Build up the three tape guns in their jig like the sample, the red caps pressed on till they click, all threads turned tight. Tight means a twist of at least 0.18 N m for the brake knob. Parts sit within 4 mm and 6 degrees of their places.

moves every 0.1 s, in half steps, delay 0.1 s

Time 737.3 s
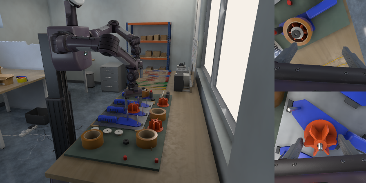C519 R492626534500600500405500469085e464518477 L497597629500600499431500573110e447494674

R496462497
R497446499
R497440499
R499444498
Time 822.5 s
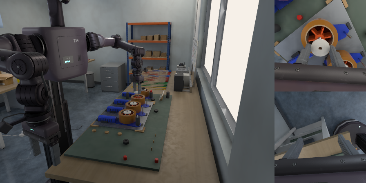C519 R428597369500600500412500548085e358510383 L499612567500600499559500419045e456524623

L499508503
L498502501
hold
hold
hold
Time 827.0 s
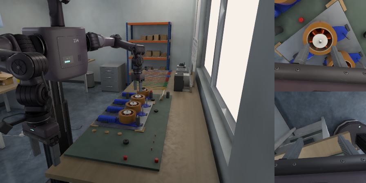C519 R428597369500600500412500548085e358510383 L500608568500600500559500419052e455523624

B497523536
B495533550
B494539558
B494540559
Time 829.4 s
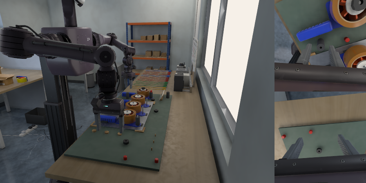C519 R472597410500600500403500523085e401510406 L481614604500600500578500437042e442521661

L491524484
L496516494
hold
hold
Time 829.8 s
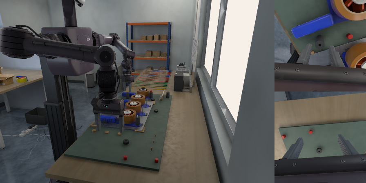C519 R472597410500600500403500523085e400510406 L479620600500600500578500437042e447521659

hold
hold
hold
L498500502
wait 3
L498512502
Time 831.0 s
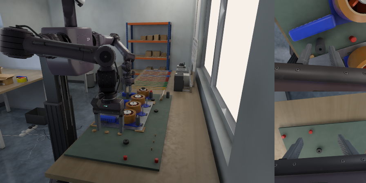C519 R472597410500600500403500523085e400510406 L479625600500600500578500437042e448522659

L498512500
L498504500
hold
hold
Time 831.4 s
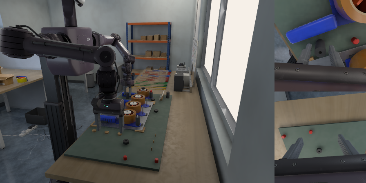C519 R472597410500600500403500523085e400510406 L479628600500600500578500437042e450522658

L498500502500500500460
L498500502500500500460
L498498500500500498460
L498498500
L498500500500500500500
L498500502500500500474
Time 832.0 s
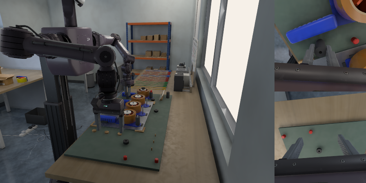C519 R472597410500600500403500523085e400510406 L479628600501600500578500437024e450522658

hold
hold
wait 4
L498480500
L498454500
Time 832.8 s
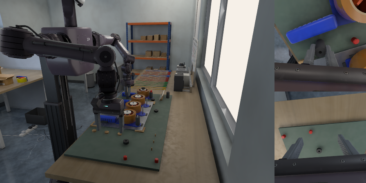C519 R472597410500600500403500523085e400510406 L479628600501600500578500437023e449522658

L500428500
L502416494
L513430462500494502500
L525452427500488502500
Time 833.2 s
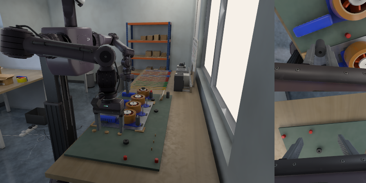C519 R472597410500600500403500523085e400510406 L479614599501600500578499437023e445521660

L533468407502482502500
L534478399500476500500e613472422
L531474401500474500500e601456412
L529468405500474500500e585442409
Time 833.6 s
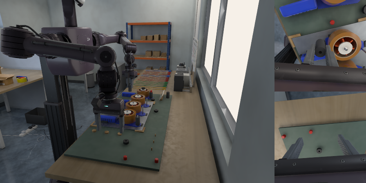C519 R472597410500600500403500523085e401510406 L485607583500600501584501446023e467516648

L531474405498474498500e571452405
L533486401498474498500e562462398
L535496401498474500500e554476394
L537500401500474500500e546494396
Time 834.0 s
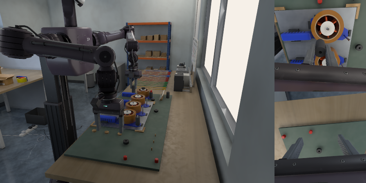C519 R471597410500600500403500523085e400510406 L493601559500600501594500467023e483506626

L535500401500476500500e537502401
L535500403498476500500
L533502407498474498500
L529506415498474498500
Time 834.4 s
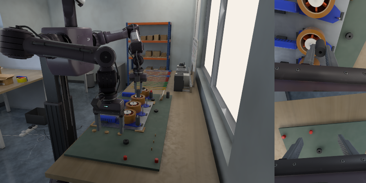C519 R472597410500600500403500523085e400510406 L502602536499600501599501486023e492505604

L522516433498476498500
L514526455500476498500
L507526478500480500500
L502518494498486500500
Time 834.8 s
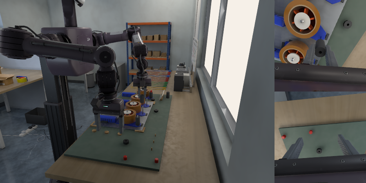C519 R472597410500600500403500523085e400510406 L507605520500600501600500505023e494510588

L500508502
hold
hold
hold
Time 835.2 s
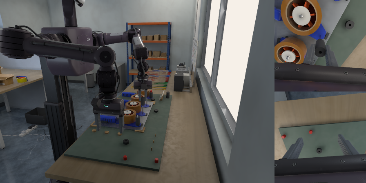C519 R472597410500600500403500523085e400510406 L507608519500600500599500511023e494512587

L498500504
L498502504
L498506504
L500508502
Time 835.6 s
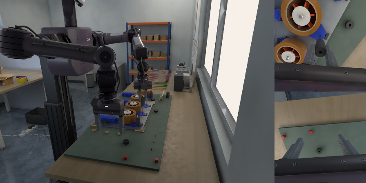C519 R472597410500600500403500523085e400510406 L507608519500600500599500511023e494512587

L500510502
L498508502
L498506502
L498504502
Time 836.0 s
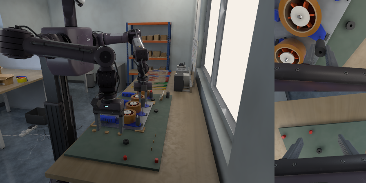C519 R472597410500600500403500523085e400510406 L508611519500600500599500511023e494513587

hold
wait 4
L498498504
hold
L498498504
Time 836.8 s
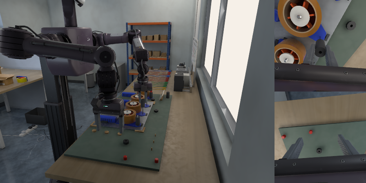C519 R472597410500600500403500523085e400510406 L508611519500600500599500511023e494514587

hold
hold
L498514502e500502488
L498530502
L498540502
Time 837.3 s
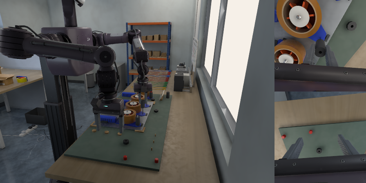C519 R472597410500600500403500523085e400510406 L507614520500600500599500511023e494514586

L498544504
L498538504
L498530502
L498520502
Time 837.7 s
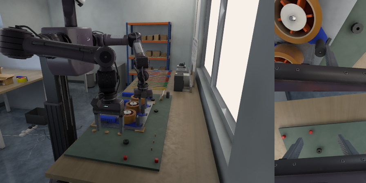C519 R472597410500600500403500523085e400510406 L507622520500600500599500511023e494519585

L498510504
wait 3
L498500502500500500510
L498500502500500500509
hold
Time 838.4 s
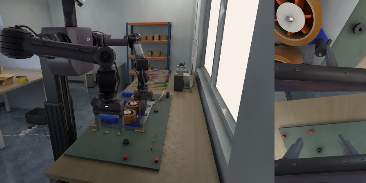C519 R472597410500600500403500523085e400510406 L508625520500600500599500511023e494521584

hold
hold
L498498502
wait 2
L498478502
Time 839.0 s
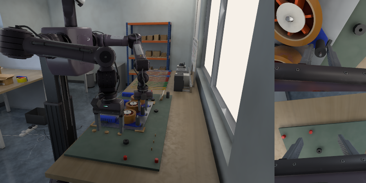C519 R472597410500600500403500523085e400510406 L507625520500600500599500511032e494521584

L500458504
L504438512
L513430526500502500510
L530448551500510500500e497462538
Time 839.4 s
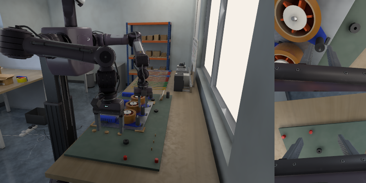C519 R472597410500600500403500523085e400510406 L508617520500600500599500511032e494516587

L547476576500518500500e496472548
L555492588500528500500e494482552
L555496588500536500500e492484550
L553498588500540500500
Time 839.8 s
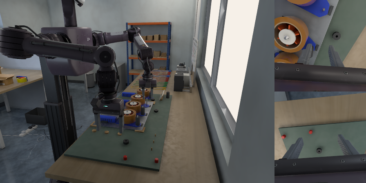C519 R472597410500600500403500523085e400510406 L517610535500600500600500498042e493510598

L553500588500540500500
L553504588502540500500
L555504588500540500500
L555506588500540500500e493508528
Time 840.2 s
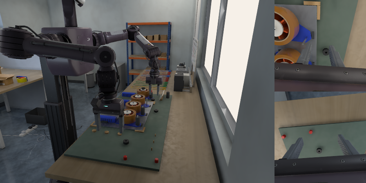C519 R472597410500600500403500523085e400511406 L530610554500600500595500467042e491507608

L555508588500540498500e495520526
L553510588500542498500e497522520
L553510588500542500500e498520512
L553508588500540500500e502524502
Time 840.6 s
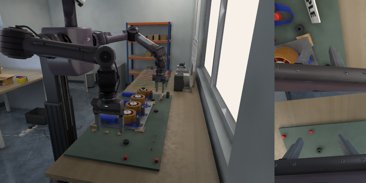C519 R472597410500600500403500523085e400510406 L542612573500600500580500440042e489510615

L553508586500540500500e504528498
L551510580500540498500e508526488
L547512574502540498500e511528476
L536514561502542498500e509532472
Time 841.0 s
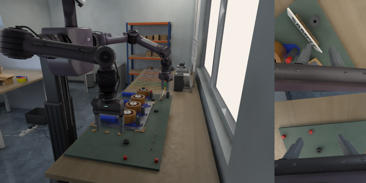C519 R472597410500600500403500523085e400510406 L554615592500600500558500419042e490515616

L526518545500540500500e513536468
L515516525500530500500e511528470
L504514512500522498500e505516482
Le504510490
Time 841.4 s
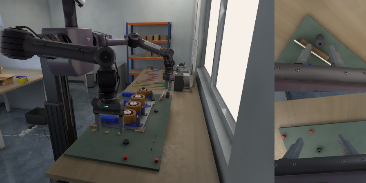C519 R472597410500600500403500523085e400511406 L561619602499600500533500406042e491521611

hold
L496500502502500500500
hold
L496500500
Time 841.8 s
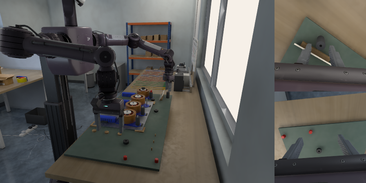C519 R471597410500600500403500523085e400510406 L562619602500600500528500404042e491522611

L494502500
L494512500498500500500
L496524500
L496532500
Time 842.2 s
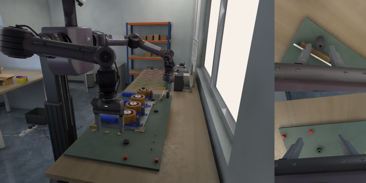C519 R472597410500600500403500523085e400510406 L561621602500600500528500404042e491522610

L496532500
L496522500
L496512500
L496504502
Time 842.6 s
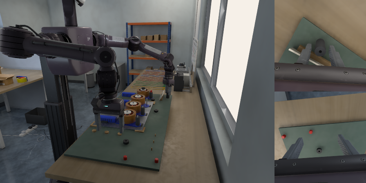C519 R472597410500600500403500523085e400510406 L561628602500600500528500404042e492527608

hold
hold
L496498500500500500460
L496498500500500500460
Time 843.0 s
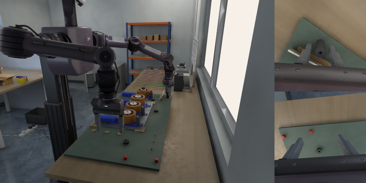C519 R472597410500600500403500523085e400510406 L561628602500600500528500404042e492528607

L496498500500500500460
hold
hold
L494500502500500500469
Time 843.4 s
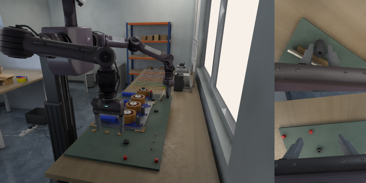C519 R472597410500600500403500523085e400510406 L562628602500600500528500404031e492528607

hold
hold
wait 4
L496480502
L496458502
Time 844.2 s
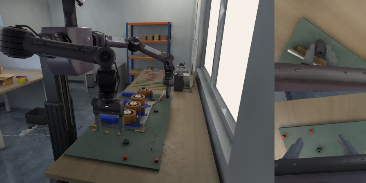C519 R472597410500600500403500523085e400510406 L562628602500600500528500404025e492528607

L496434502
L490420496
L471424477500502500500
L452442456500506500500
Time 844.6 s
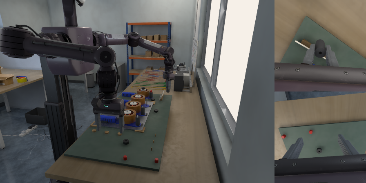C519 R472597410500600500403500523085e400510406 L561613601500600500528500404025e491519613

L438464440500510500500
L430478430500512502500e489480520
L429486426498512502500e492482510
L429488428498512500500
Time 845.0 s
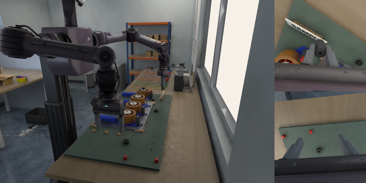C519 R472597410500600500403500523085e400510406 L549607589500600501522500402025e487511622

L427490429500514500500
L429488428500514502500
L429490428500512502500
L429490428500512500500
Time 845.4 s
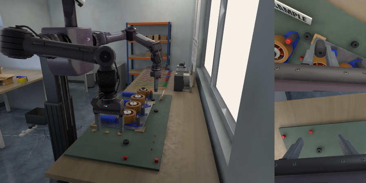C519 R472597410500600500403500523085e400511406 L532604571500600500511500401025e486509624

L432492432498514500500
L440496440498514502500
L454512458500512502500e513500472
L469524473500512500500
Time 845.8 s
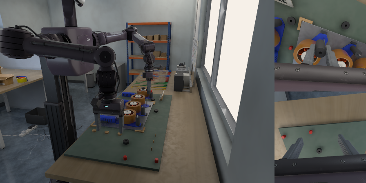C519 R472597410500600500403500523085e400511406 L519603558500600500502500400025e487509620

L486524486500510500500
L494518498498506500500
L498508502498504500500
L498502504
